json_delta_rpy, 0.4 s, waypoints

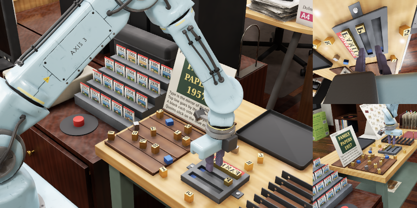R 532 -182 56, 1 0 -100, -100 10 -1, 22. Base. Camera -194 -706 769, 60 61 -53, 71 -70 -1

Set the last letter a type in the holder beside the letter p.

{"arm": {"position": {"x": -28.8, "y": 141.9, "z": 0.1}, "rotation": {"roll": 0.2, "pitch": 0.3, "yaw": -21.3}}, "base": {"forward": 0.0, "left": 0.1, "turn_left": 0.0}}
